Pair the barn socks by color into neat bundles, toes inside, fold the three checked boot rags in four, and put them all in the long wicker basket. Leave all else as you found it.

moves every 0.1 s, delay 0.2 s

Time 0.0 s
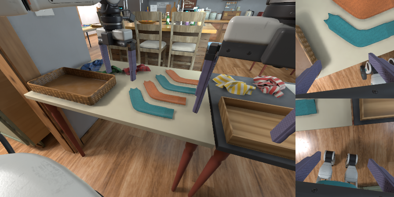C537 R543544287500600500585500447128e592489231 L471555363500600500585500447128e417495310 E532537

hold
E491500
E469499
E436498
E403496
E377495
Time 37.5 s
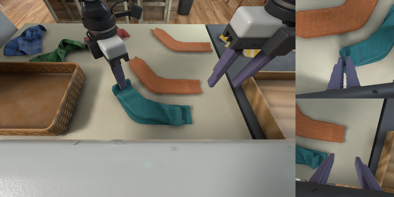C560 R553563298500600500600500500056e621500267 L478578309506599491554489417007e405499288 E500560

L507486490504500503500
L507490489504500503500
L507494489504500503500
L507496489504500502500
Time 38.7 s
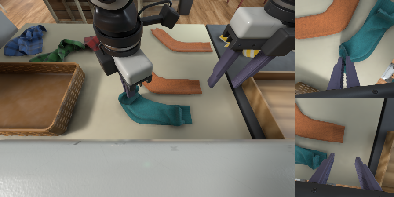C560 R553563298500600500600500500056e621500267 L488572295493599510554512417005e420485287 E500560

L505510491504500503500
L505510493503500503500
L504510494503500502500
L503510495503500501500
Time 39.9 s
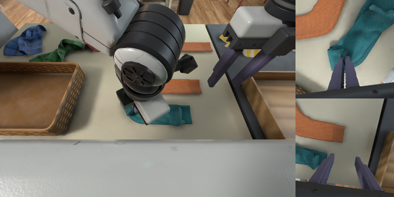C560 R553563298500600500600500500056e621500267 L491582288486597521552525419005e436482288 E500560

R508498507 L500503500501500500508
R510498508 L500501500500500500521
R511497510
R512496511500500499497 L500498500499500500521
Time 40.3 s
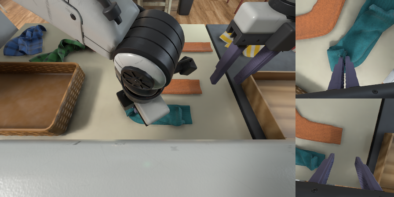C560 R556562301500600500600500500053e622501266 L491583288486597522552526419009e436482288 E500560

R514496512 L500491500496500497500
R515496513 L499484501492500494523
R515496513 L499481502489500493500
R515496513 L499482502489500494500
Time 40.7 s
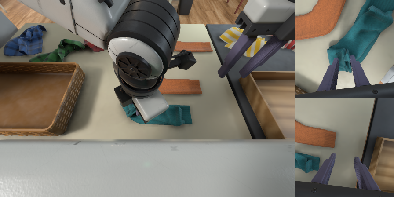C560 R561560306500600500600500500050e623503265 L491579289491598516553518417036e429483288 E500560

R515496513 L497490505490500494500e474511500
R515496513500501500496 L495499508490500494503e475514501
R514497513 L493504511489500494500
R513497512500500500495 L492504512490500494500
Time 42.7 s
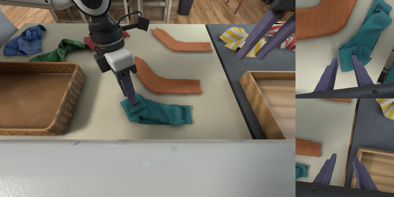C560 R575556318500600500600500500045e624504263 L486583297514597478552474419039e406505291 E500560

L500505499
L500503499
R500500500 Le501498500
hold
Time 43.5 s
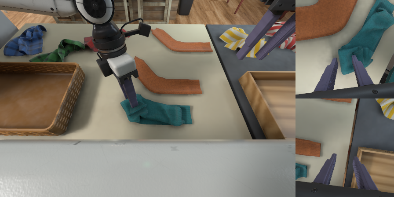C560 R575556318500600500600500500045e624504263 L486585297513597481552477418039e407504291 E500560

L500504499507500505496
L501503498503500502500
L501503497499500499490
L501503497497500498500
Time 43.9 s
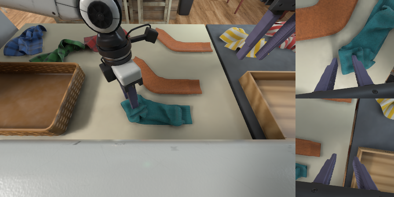C560 R575556318500600500600500500045e624504264 L487586296507599490554488416035e410500292 E500560

L501503498496500498493
L501503497496500499500
L501503497497500499494
L501503497497500498500
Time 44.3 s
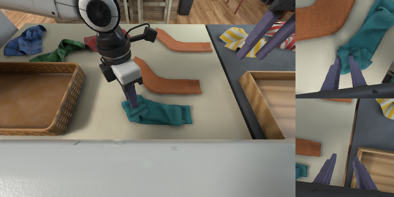C560 R575556318500600500600500500045e624504263 L487586295510598485553482417022e409502292 E500560

L501504497497500498494
L502503497496500498500
L501504497496500498493
L501504496498500499494
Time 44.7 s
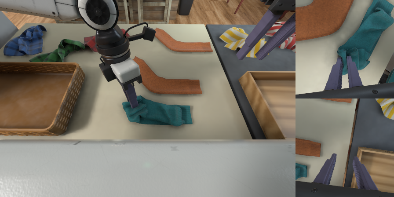C560 R575556318500600500600500500045e624504263 L488586294513597480552476418012e408505292 E500560

hold
hold
L500504498
hold
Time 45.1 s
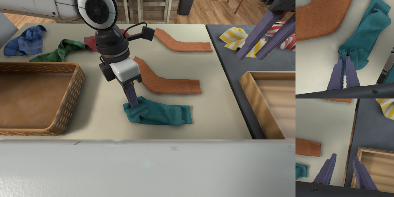C560 R575556318500600500600500500045e624504263 L489586293514597479552474419007e407505292 E500560

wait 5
Le497514503
Le495525505
Le496527505
Le497524504
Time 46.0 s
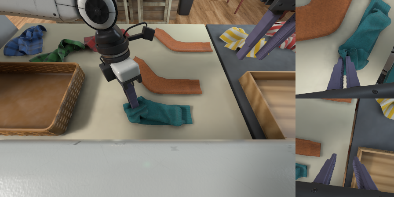C560 R575556318500600500600500500045e624504263 L489586293514597479552474419007e406510293 E500560

L500500498501498502500e499515503
L501495498502495503500e502504502
L502490498503494503500e504495501
L503486499504494503500
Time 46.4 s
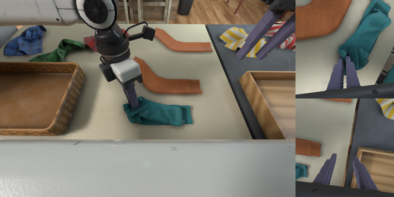C560 R575556318500600500600500500045e624504263 L489584293513597481556477420007e406516294 E500560

L504486498504492504500
L504487496504489505500
L504488495505487505500
L505489495505487505500
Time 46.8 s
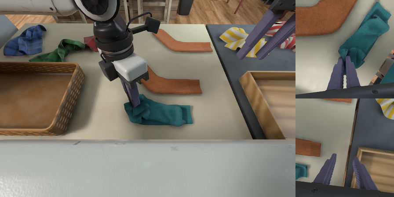C560 R575556318500600500600500500045e624504263 L490579292509599488567485427007e409510294 E500560

L506491495505487504500
L506493495504487504500
L507495495504487506500
L508498495504486508500
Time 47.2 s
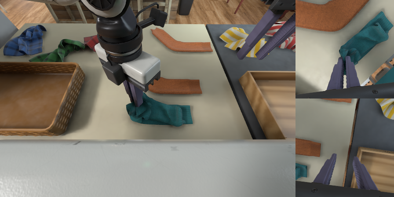C560 R575556318500600500600500500045e624504263 L493574289504600497581495441007e415503295 E500560

L509499495504485508500
L510499495504485508500
L510500495504485508500
L510500495504485508500
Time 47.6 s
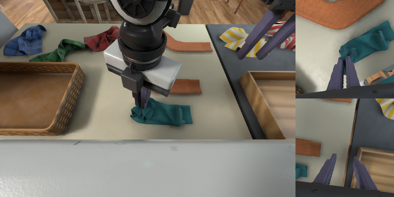C560 R575556318500600500600500500045e624504263 L497574287491600502591509460007e429496295 E500560

L509501496503487508500e532489496
L508503497502490507500
L508505498501491507500
L508506498501491507500
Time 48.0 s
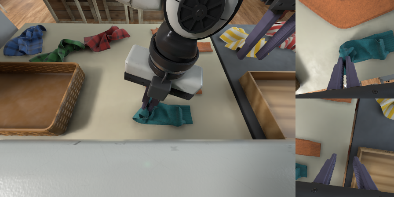C560 R575556318500600500600500500045e624504263 L501574285479598504595522479007e443492294 E500560

L508507498501491507500
L507508498501491507500
L505509499501493507500
L504509499501496506500
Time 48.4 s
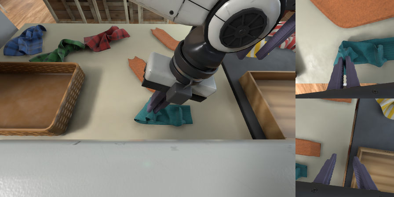C560 R575556318500600500600500500045e624504263 L504577284467594502594533493007e455493293 E500560

L504509499501497506500
L503508500501497505500
L502506500500498503500
hold
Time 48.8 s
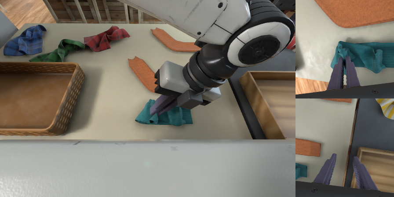C560 R575556318500600500600500500045e624504263 L506581284458591501591542499007e463496292 E500560

hold
hold
L500500500501500500505
L500501500500500500517
L501502500
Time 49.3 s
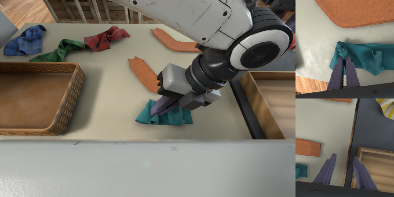C560 R575556318500600500600500500045e624504263 L506582284458591500591542500007e464496292 E500560

L502502501500500499520
L507500500
L513498500500500497503
L515497500500500496500e503505501
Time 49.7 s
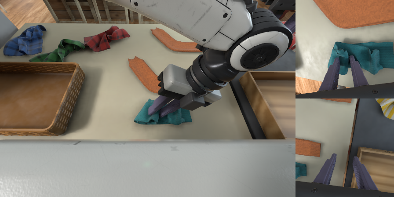C560 R575556318500600500600500500045e624504263 L507582284458591500591542499027e465497292 E500560

L514495500500500495510e499508504
L508488500499502491500e485501506
L502481500499504487510e469493507
L499477500499505484500e461490506
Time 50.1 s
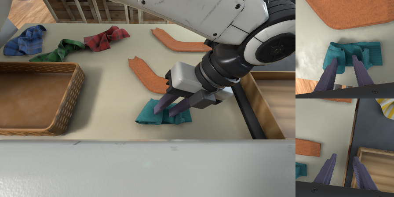C560 R575556318500600500600500500045e624504263 L513579284467594500594533498040e463498294 E500560

L499477501498506485506
L493483502498511489500
R499501499500500500497 L486489502499516494506
R494503496 L479491504500518496500
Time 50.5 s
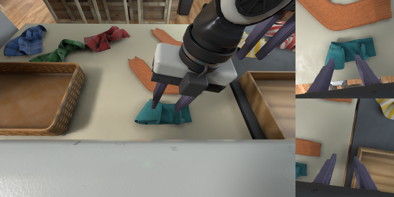C560 R575556318500600500600500500045e624504263 L512570285487599501598513486056e446496296 E500560

R489505491500500501500 L474492505500519497507
R483508487 L469493506500519497500
R479511483500500501496 L465493507500518497506
R475513480500500501500 L462493508499518496500
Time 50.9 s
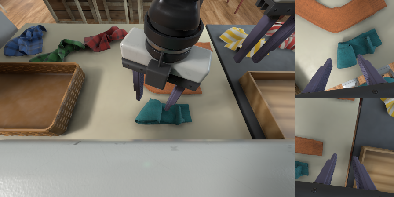C560 R571559314499600500600501500042e625504263 L501566287494600504591507459069e430497296 E500560

R472514478500500502500 L461493508499518497506
R470515477 L460494508500518497500e451511484
R470516476500500502497 L460494507500519497507
R469517475e492495509 L461495507500519497500
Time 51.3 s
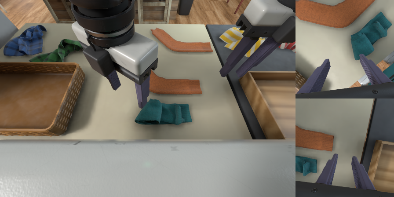C560 R559565305498600500600502500038e624504265 L484563290502600504576501435081e407503291 E500560

R469517475499500502500e490493511 L464496507500518497506
R470515476 L468496507500518497500
R472515477500500502496 L472496506500519497506
R474514480 L477497505500519497500
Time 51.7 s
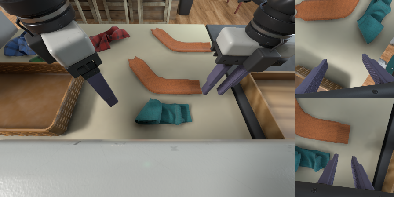C560 R545572294496600500600504499035e619502270 L468561293509600503555498417094e389510281 E500560

R477511482499500502500 L483498503500517497500
R482509486 L491499502500510498500
R487507489500500502500
R493504494 L500500500
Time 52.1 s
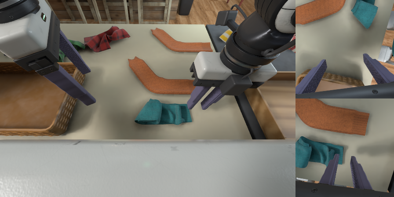C560 R535577286494600500600506499031e613501276 L460560295514599500534495406100e381515274 E500560

L500500500500500500500
hold
R500500500
R499501500
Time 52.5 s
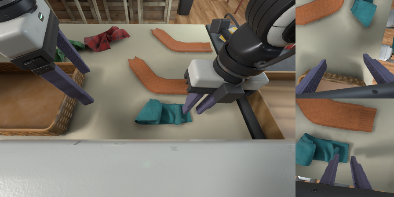C560 R533578285493600500600507499031e612501277 L460560295514599500534495406100e381515274 E500560

R498506502
R498511503500500499500
R497514504e492501507
R497514504500500499500
R499512503
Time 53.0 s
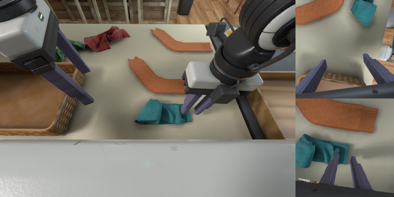C560 R533582285494600500600506499031e610502280 L460560295514599500534495406100e381515274 E500560

R499509501
R500506500
R500504499
hold
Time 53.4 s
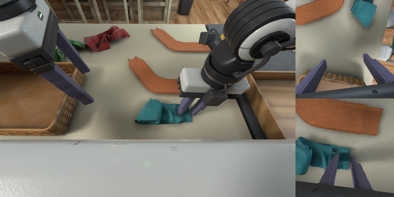C560 R532586286494600500600506499031e609503281 L460560295514599500534495406100e381515274 E500560

R501503500500500500493
R499503500500500501500
R498502499500499503487
R497502499500499504500
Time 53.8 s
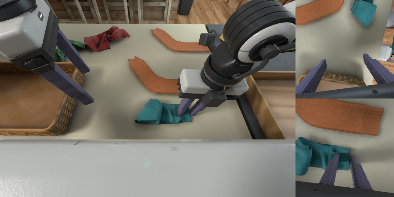C560 R532586286493600500600507499031e610503281 L460560295514599500534495406100e381515274 E500560

R497502499499500504494
R497502500499500504500
R497502500500500504495
R497501499
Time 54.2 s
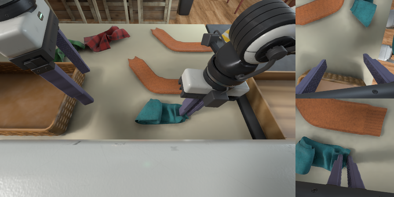C560 R530587286487599500599513500012e613506279 L460560295514599500534495406100e381515274 E500560

R497501499500500500494
R497502500
R498502500
hold
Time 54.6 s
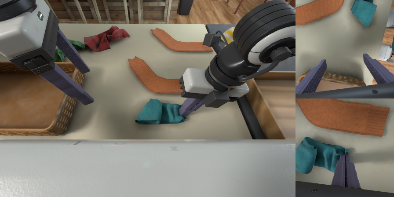C560 R529586286484599500599516500002e613506279 L460560295514599500534495406100e381515274 E500560

hold
hold
R499496500
R498491499
R498486500500500499500
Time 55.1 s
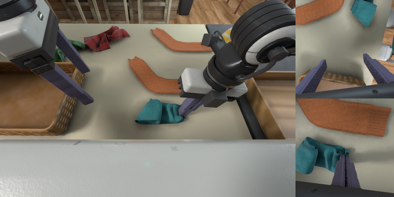C560 R529586286485599500599515500002e613506279 L460560295514599500534495406100e381515274 E500560

R497483500500500498500
R493483500499500497500e488484504
R490484500500500497500
R488485500500500497500
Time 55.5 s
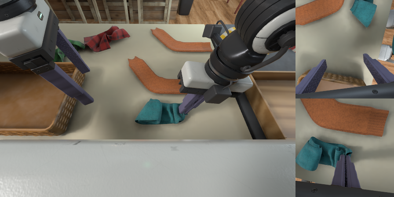C560 R527580286487599500599513500002e610501280 L460560295514599500534495406100e381515274 E500560

R487487500500500497500
R486490500500500497500
R485493500500500496500
R485494501500500496500
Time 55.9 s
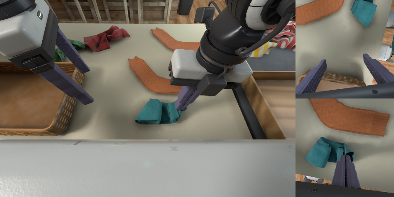C560 R522573286491600500600509500002e601495284 L460560295514599500534495406100e381515274 E500560

R485495501500500496500
R485496500500500497500
R485498500500500497500
R486501501500500496500
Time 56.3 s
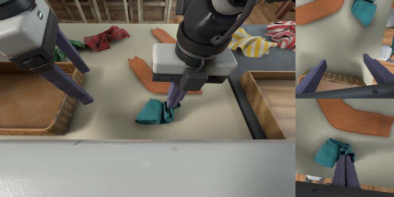C560 R515571286498600500600502500002e590491288 L460560295514599500534495406100e381515274 E500560

R487503501500500495500e473492506
R488506500500500495500
R489507500500500495500
R490508501500500495500
